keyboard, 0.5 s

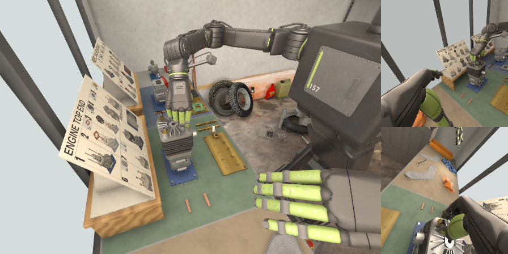R -28 366 449, 1 100 0, 2 0 -100, 7, tips 15 31 124, 15 63 125, 7 44 74, -10 40 66, -22 39 60. L 163 265 145, -19 86 47, 96 27 -10, 96, tips 7 30 114, 22 -117 119, 4 -118 124, -14 -119 117, -38 -123 85. Base. Camera 623, -3 65 76, 100 4 0

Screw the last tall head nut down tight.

R> x7 thumb 3 21 -8 index 4 -22 -8 middle 0 0 -3 ring 0 0 -2 little 0 1 -2
